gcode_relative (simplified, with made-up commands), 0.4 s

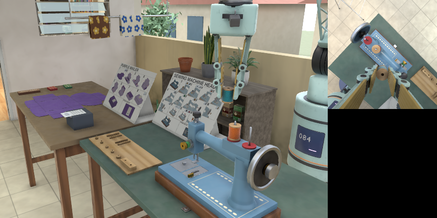R 698 31 375, 0 -2 -100, 59 -81 2, 33. Base. Camera 1348 634 610, -54 -78 -32, -82 57 -1

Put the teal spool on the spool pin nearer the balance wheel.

G91 G1 X13.8 Y82.3 Z-3.1 A0.0 B-0.2 C10.4 S23.2
